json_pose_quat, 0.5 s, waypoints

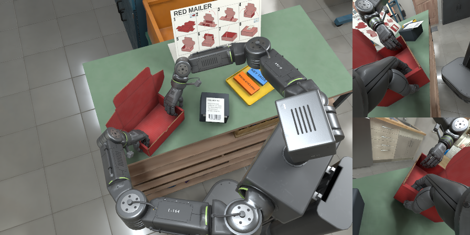R 498 -102 51, -28 1 -96, 10 99 -2, 18, tips 13 27 103, 18 57 105, 4 57 104, -10 57 101, -22 58 91. L 515 115 50, -28 3 -96, 4 100 2, 17, tips 12 -23 105, 17 -52 105, 3 -53 104, -11 -53 102, -24 -53 92. Base. Camera 166 423 1246, 24 -37 -90, -81 -58 2
{"right": {"position": [0.498, -0.102, 0.051], "rotation": [0.142, -0.051, -0.989, 0.001], "gripper": 0.018, "thumb": [0.013, 0.027, 0.103], "index": [0.018, 0.057, 0.105], "middle": [0.004, 0.057, 0.104], "ring": [-0.010, 0.057, 0.101], "little": [-0.022, 0.058, 0.091]}, "left": {"position": [0.515, 0.115, 0.050], "rotation": [0.144, -0.020, -0.989, -0.011], "gripper": 0.017, "thumb": [0.012, -0.023, 0.105], "index": [0.017, -0.052, 0.105], "middle": [0.003, -0.053, 0.104], "ring": [-0.011, -0.053, 0.102], "little": [-0.024, -0.053, 0.092]}, "base": [0.000, 0.000, 0.000]}

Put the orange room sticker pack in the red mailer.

{"right": {"position": [0.502, -0.145, 0.109], "rotation": [0.044, -0.081, -0.996, -0.017], "gripper": 0.070, "thumb": [0.013, -0.001, 0.105], "index": [0.018, 0.081, 0.106], "middle": [0.003, 0.081, 0.105], "ring": [-0.010, 0.080, 0.102], "little": [-0.023, 0.081, 0.089]}, "left": {"position": [0.527, 0.138, 0.116], "rotation": [0.028, 0.001, -1.000, 0.013], "gripper": 0.072, "thumb": [0.013, 0.003, 0.104], "index": [0.017, -0.081, 0.105], "middle": [0.003, -0.081, 0.105], "ring": [-0.011, -0.082, 0.102], "little": [-0.023, -0.082, 0.089]}}
